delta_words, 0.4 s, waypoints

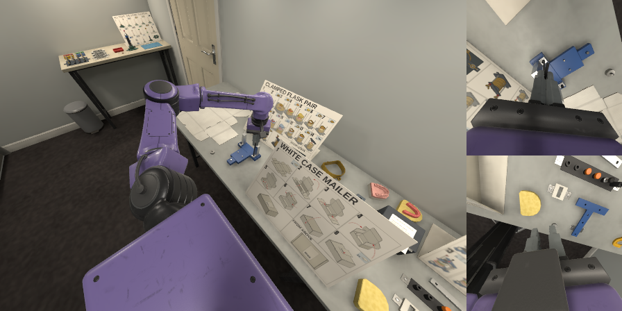R 469 461 -90, 0 100 0, 92 0 -39, 20. L 106 541 505, 0 100 0, -99 0 15, 4. Base. Head 52 52. Camera 673, 0 79 62, 100 0 0

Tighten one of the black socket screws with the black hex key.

R right 0 L right 1 down 4 ccw 1 close 4 E500500
